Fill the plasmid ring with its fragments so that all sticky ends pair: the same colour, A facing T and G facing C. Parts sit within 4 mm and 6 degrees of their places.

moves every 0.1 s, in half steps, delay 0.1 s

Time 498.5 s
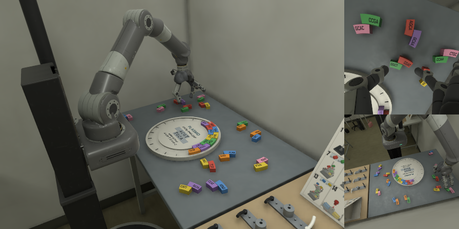C528 R505660603502600502579497561069t500453676i530625657m500545678r470625657e461540529

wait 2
R498500503
R495500513500502500500
R489500531500508500500
R482502547500512500500
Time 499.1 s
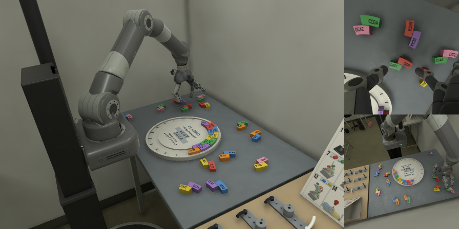C528 R505660604502600502580497561071t500452676i530625657m500546678r470625657e461540530

R475504564500514500500
R473506572500514500500
R476518567500512500500
R481526554501512498500
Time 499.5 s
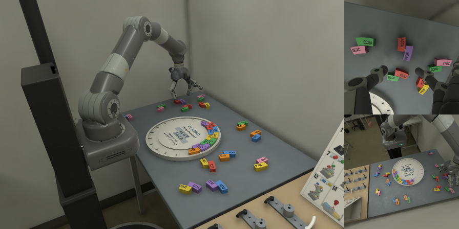C528 R500661617502600501585498552071t500452676i530625657m500546678r470625657e458549537

R485528538501508498500
R492524523502504501500
R497516510502502501500
R501506503
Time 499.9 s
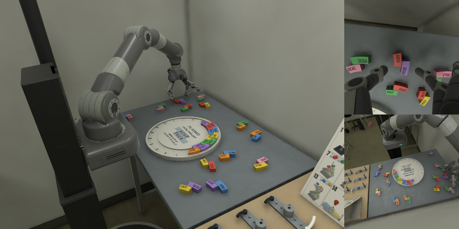C528 R496667626502600501588498547071t500452676i530625657m500546678r470625657e457558543

hold
hold
hold
R500510500t500505500m500495500
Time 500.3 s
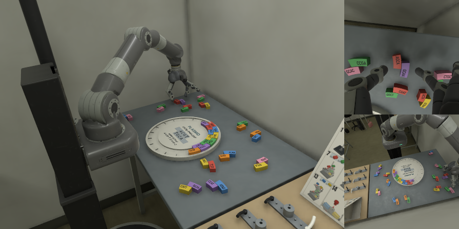C528 R496668627502600501589498546071t500452676i530625657m500546678r470625657e457559544

R500518500
R500524500t500505500m500495500
R500524500t500505500m500495500
R498516499t500505500m500495500
